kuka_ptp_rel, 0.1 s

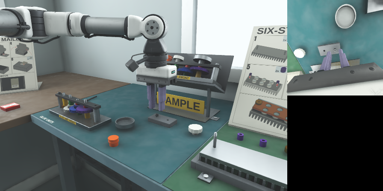R joints -32 92 94 108 89 85 113, 688 -176 50, 0 0 -100, 13 99 0, 24. Torso joints 634. Base. Camera 165 -443 269, 82 49 -30, 50 -87 -4

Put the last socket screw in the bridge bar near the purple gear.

PTP_REL {A1 -0.03, A2 -0.23, A3 0.36, A4 0.07, A5 0.35, A6 -0.27, A7 -0.07}
